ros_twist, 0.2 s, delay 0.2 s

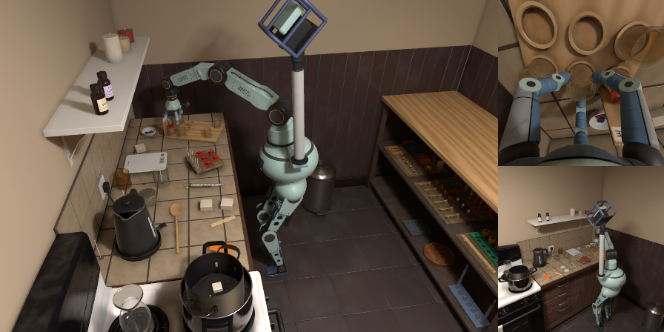R 574 -326 977, 0 0 -100, 65 76 0, 38, tips 0 -27 146, 24 14 146, -23 14 146. Base. Camera 328 1704 2034, -8 -81 -57, -99 11 -2

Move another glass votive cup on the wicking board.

twist: {linear: {x: 0.001, y: 0.002, z: -0.007}, angular: {x: 0.00, y: 0.00, z: 0.00}}
gripper: {position: 0.023}
thumb: {thumb_x: 0.000, thumb_y: 0.010, thumb_z: -0.001}
index: {index_x: -0.009, index_y: -0.005, index_z: -0.001}
middle: {middle_x: 0.014, middle_y: -0.013, middle_z: -0.004}
cmd_vel: {linear: {x: 0.000, y: 0.000}, angular: {z: 0.00}}
